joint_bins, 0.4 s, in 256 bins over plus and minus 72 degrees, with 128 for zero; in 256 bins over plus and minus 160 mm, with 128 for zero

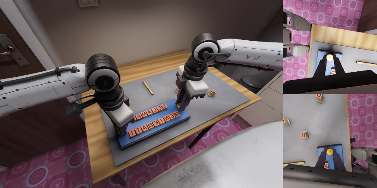R joints 91 77 -90 128 -89 91 158, 344 -317 61, 0 0 -100, -96 28 0, 25. L joints 87 6 -87 103 88 -93 -157, 347 -44 61, 0 0 -100, 96 29 0, 27. Torso joints 291. Base. Head -25 47. Camera 142 -34 459, 62 -29 -73, -42 -91 0

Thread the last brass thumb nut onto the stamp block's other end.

128 128 128 128 128 128 128 80 128 128 128 128 128 128 128 83 128 128 128 128 128 128
